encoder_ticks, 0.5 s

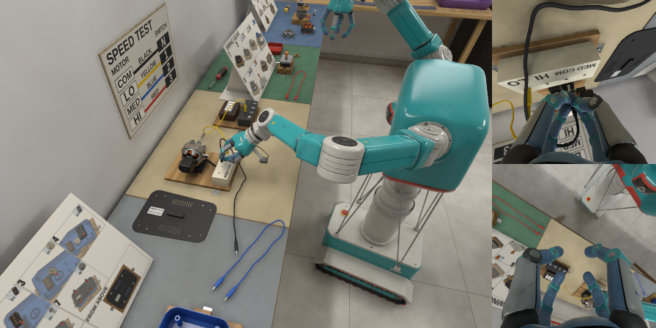R joints 135 32 -72 59 124 -115 -24, 416 -37 385, 0 0 -100, 0 100 0, 46, tips 0 -30 124, 30 0 123, 0 30 123, -30 0 123. L joints 99 78 -99 101 56 -61 19, 617 434 98, 63 33 -70, -67 68 -29, 2, tips 0 1 120, 7 0 123, 0 -14 121, -11 0 120. Torso joints 305. Base. Camera 215 1066 823, 32 -63 -71, -90 -44 -1
3581,2416,1223,2720,3464,736,1777,46,0,-30,124,30,0,123,0,30,123,-30,0,123,3177,2936,924,3193,2690,1352,2269,2,0,1,120,7,0,123,0,-14,121,-11,0,120,305,0,0,2048

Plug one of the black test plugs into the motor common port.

3581,2417,1223,2720,3464,736,1777,47,0,-30,124,30,0,123,0,30,123,-30,0,123,3160,2930,922,3190,2671,1363,2284,0,0,-9,113,-16,0,106,0,5,110,6,0,110,305,0,0,2048
